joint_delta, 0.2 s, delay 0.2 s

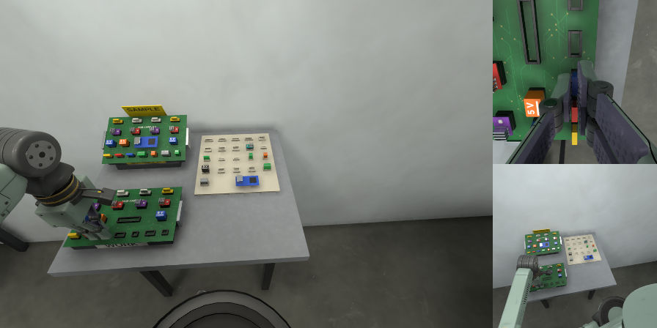R joints -97 95 79 121 80 97 76, 554 237 58, 0 0 -100, -98 20 0, 5. Torso joints 618. Base. Camera 233 -21 528, 67 -18 -72, -26 -96 0

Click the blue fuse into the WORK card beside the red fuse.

R500500500500500500500515 B500500500
